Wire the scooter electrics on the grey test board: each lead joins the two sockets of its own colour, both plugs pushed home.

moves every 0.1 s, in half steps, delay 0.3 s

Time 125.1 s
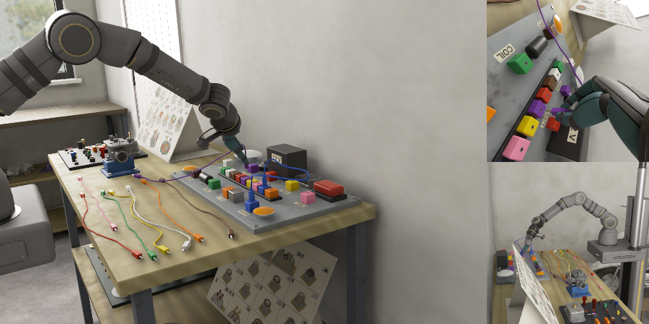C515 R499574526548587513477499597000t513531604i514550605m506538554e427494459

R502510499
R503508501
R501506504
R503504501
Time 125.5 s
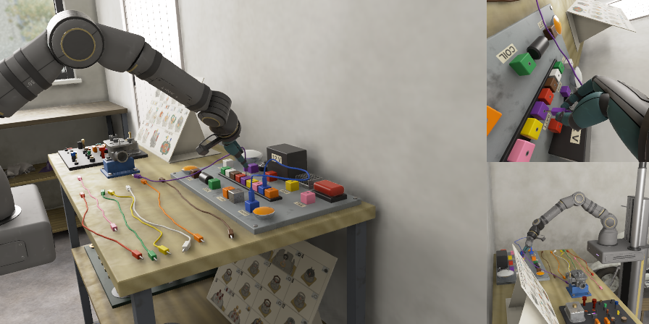C515 R499576525548586518477493597000t513531604i514550605m506538554e430496455

R502506499
R499508498
hold
hold
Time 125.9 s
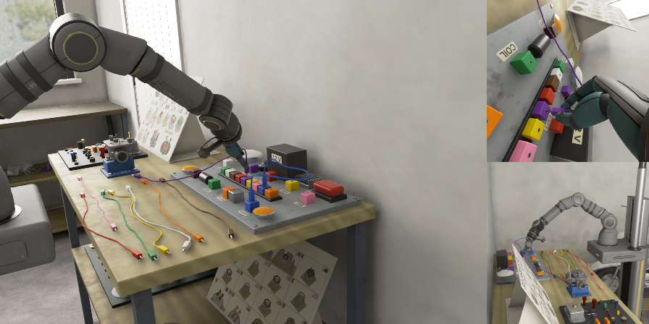C515 R500577526548586518477492597000t513531604i514550605m506538554e430497455

R502502499t501506498i500493498
Rt502508498i501492498
Rt502509497i501491497m500500499
R501504497t503514495i503485494
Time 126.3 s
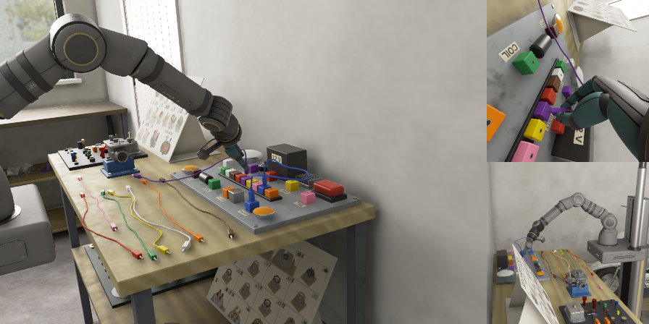C515 R499578526548586518477492597000t512531604i514550605m506538554e430497455

R501510497t503522490i504477489
R502516495t504525488i505475487
R502518495i504475487
R502518495
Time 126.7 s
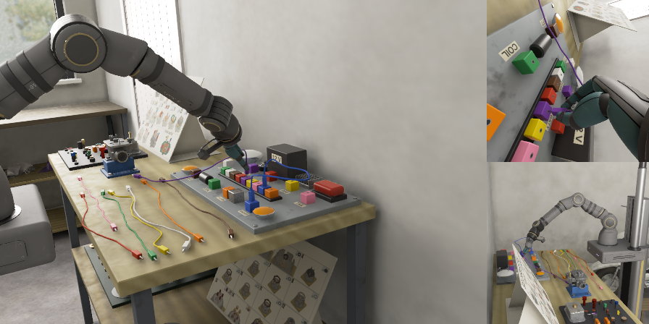C515 R499578526548586518477492597000t513532604i514549605m506538553e431498455

R503520497
R503522497
R504518494
R504520494
